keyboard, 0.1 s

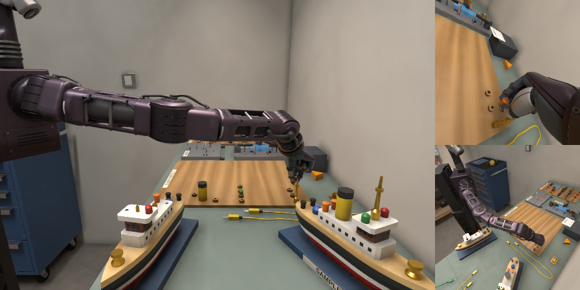R 219 286 689, 2 100 6, 73 -5 69, 3, tips 11 30 104, 20 47 106, 5 45 104, -8 33 51, -18 33 46. Base. Camera 357, 0 26 97, 100 1 0

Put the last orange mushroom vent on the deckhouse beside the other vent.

> a9 r14 s11 q1 x3 ring 0 1 -1 little 0 1 -1
